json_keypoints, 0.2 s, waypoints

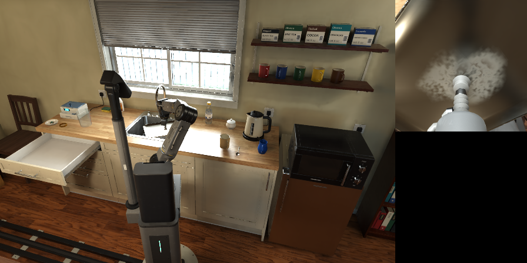R 461 -2 416, 8 1 -100, -21 -98 -2, 0. Base. Camera -1069 -178 1288, 86 -3 -51, -4 -100 -1
{"arm": {"points": [451.6, -2.6, 535.3, 463.6, 8.0, 415.9, 459.3, -11.6, 415.4]}, "base": [0.0, 0.0, 0.000]}

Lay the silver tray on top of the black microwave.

{"arm": {"points": [450.3, -1.3, 538.0, 462.5, 9.0, 418.6, 458.3, -10.5, 418.2]}, "base": [-5.4, -19.6, -0.016]}
